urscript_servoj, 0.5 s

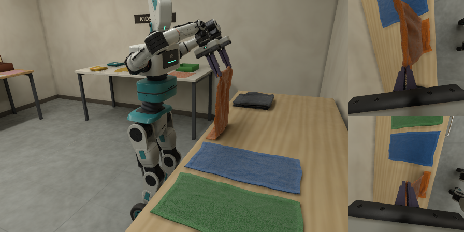R joints 118 33 -87 110 92 -92 -15, 476 -105 1173, 45 1 -89, -89 -2 -45, 5. L joints 121 36 -90 112 -86 91 -12, 469 123 1174, 45 1 -89, -89 -3 -45, 4. Torso joints 401. Base. Camera 847 -1324 1436, -43 83 -36, 89 45 -3
servoj([2.0531, 0.5840, -1.5246, 1.9243, 1.6051, -1.6077, -0.2541]) # right
rq_move(246) # right
servoj([2.1103, 0.6261, -1.5754, 1.9624, -1.5049, 1.5969, -0.2027]) # left
rq_move(248) # left
set_torso([0.401])
set_base([0.000, 0.000, 0.0000])

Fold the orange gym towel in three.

servoj([1.9768, 0.5388, -1.5904, 1.7678, 1.5840, -1.5456, -0.3658]) # right
rq_move(255) # right
servoj([1.9961, 0.5894, -1.6062, 1.8117, -1.5485, 1.5585, -0.3153]) # left
rq_move(255) # left
set_base([0.000, 0.000, -0.0002])
